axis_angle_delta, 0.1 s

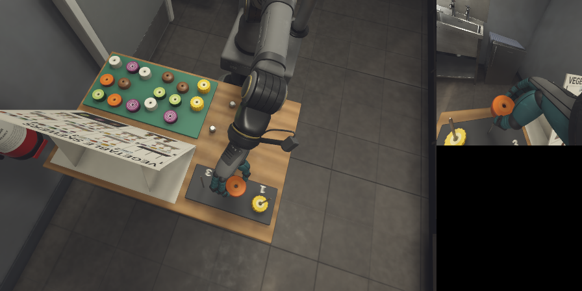R 674 95 191, 24 31 -92, 80 -60 0, 41, tips 13 11 104, 18 65 105, 4 65 105. Base. Camera 771 81 690, -33 -10 -94, -32 95 1

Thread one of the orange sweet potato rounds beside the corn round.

position: 0.0 0.0 -1.3; gripper: 2.6; thumb: 0.1 1.0 -0.1; index: -0.1 -0.7 -0.1; middle: 0.0 -0.3 -0.1
base: 0.0 0.0 0.0
